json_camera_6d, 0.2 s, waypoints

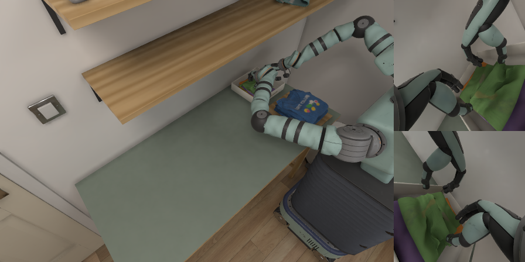R 399 -311 1305, -10 52 85, -83 -51 22, 35, tips 13 15 105, 18 63 105, 3 63 105. L 317 -271 1267, -1 46 89, 30 85 -44, 36, tips 13 -15 104, 17 -64 105, 3 -64 105. Base. Camera 1720, -7 -62 -78
{"right": {"position": [0.399, -0.311, 1.305], "rotation": [-0.550, 0.681, -0.484, -0.830, -0.512, 0.222], "gripper": 0.035, "thumb": [0.013, 0.015, 0.105], "index": [0.018, 0.063, 0.105], "middle": [0.003, 0.063, 0.105]}, "left": {"position": [0.317, -0.271, 1.267], "rotation": [0.953, -0.264, 0.149, 0.303, 0.848, -0.435], "gripper": 0.036, "thumb": [0.013, -0.015, 0.104], "index": [0.017, -0.064, 0.105], "middle": [0.003, -0.064, 0.105]}, "base": [0.000, 0.000, 0.000]}

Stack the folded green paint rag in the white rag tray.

{"right": {"position": [0.407, -0.307, 1.299], "rotation": [-0.549, 0.686, -0.478, -0.828, -0.523, 0.200], "gripper": 0.036, "thumb": [0.013, 0.015, 0.105], "index": [0.017, 0.064, 0.105], "middle": [0.003, 0.063, 0.105]}, "left": {"position": [0.326, -0.264, 1.258], "rotation": [0.953, -0.259, 0.155, 0.301, 0.857, -0.418], "gripper": 0.036, "thumb": [0.013, -0.015, 0.105], "index": [0.017, -0.064, 0.105], "middle": [0.003, -0.064, 0.105]}, "base": [0.000, 0.000, 0.000]}
